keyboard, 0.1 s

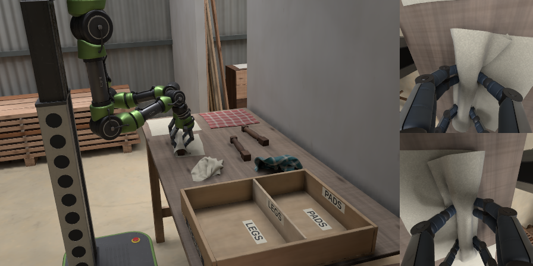R -125 658 1622, -28 96 6, -95 -26 -18, 28, tips 0 -26 146, 12 20 148, -12 18 147. L -141 660 1736, -24 96 -14, 96 26 13, 28, tips 0 26 145, 12 -19 147, -12 -20 147. Base. Camera 685, -2 35 94, 100 4 0

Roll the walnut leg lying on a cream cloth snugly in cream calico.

R> a1 r1 l1 x15 L> a1 s1 l1 x15
